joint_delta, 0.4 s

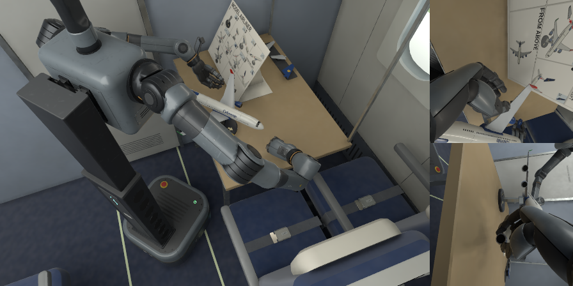R joints -18 70 -31 63 -13 71 -12, 349 -486 890, 70 24 -67, -16 97 18, 0, tips 4 40 119, 25 65 124, 6 44 69, -13 40 61. L joints 43 31 -65 79 -89 43 -62, 484 -137 981, -5 -99 -16, -8 -15 98, 19, tips 17 -29 123, 25 -65 124, 6 -65 125, -13 -40 66. Torso joints 814. Base. Camera -320 -660 1939, 44 33 -84, 52 -85 -6

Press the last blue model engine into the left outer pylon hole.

R461533531550513489511500t524540473i496446459m500500496r500501496 L500500500500500500500499t500500500i500500500m500501500r500500500 B500500500
